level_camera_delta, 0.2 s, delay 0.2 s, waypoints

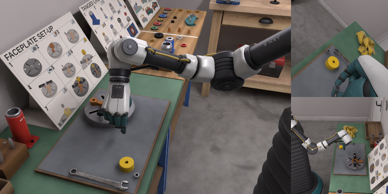R -65 548 604, 1 100 0, -9 0 -100, 0, tips 15 36 124, 16 59 125, 6 44 65, -10 41 57, -21 41 52. Base. Camera 633, 0 58 81, 100 0 0

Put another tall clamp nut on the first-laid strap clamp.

R447484578501515500499t501513496i501488495m500501498r500500500l500501499 B500500500
